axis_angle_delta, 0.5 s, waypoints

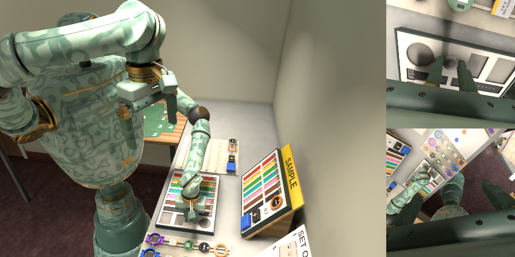R 463 -158 583, 3 0 -100, -10 -99 0, 110. L 426 36 34, 1 0 -100, -92 -40 0, 27. Base. Camera 790 -491 885, -46 70 -55, 83 55 -1

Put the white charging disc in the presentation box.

right position: 0.0 0.0 0.0
left position: 0.1 0.0 -0.2; gripper: 4.2
base: 0.0 0.0 0.0
